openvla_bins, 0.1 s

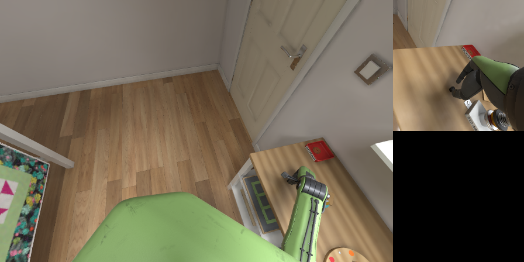R 445 222 739, 0 51 86, 72 -60 36, 10, tips 15 28 124, 15 63 125, 7 43 74, -10 40 66. Base. Camera 789, 0 -51 -86

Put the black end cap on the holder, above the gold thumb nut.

128 128 128 128 128 128 28 128 128 128 128 128 128 128 128 128 129 128 128 128 128 128
